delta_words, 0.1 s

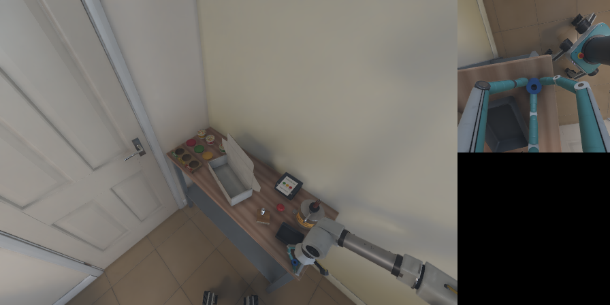R 304 961 188, 0 100 0, -100 0 -10, 25, tips 0 -19 199, 16 9 198, -16 9 199. Base. Camera 975, 0 73 68, 100 1 0

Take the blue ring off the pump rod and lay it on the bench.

R down 1 open 5t500497500i502501500m497501500 B500500500
